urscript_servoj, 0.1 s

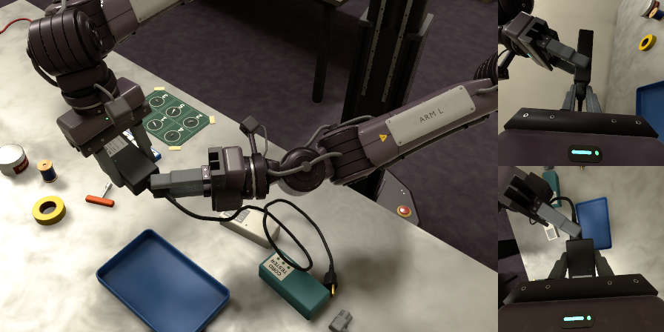R joints 72 -1 24 26 -43 -104 -36, 702 -186 246, -4 23 -97, 95 -29 -11, 48. L joints 55 12 -76 58 8 14 -21, 707 -135 234, 60 -80 2, -15 -13 -98, 17. Torso joints 787. Camera 1049 193 780, -59 -32 -74, -47 88 0
servoj([1.2643, -0.0088, 0.4182, 0.4526, -0.7547, -1.8221, -0.6355]) # right
rq_move(144) # right
servoj([0.9581, 0.2033, -1.3325, 1.0081, 0.1473, 0.2454, -0.3579]) # left
rq_move(215) # left
set_torso([0.787])

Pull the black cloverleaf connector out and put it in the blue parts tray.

servoj([1.2665, -0.0045, 0.4184, 0.4532, -0.7558, -1.8309, -0.6367]) # right
rq_move(167) # right
servoj([0.9549, 0.2323, -1.3271, 1.0118, 0.1454, 0.2605, -0.3545]) # left
rq_move(254) # left
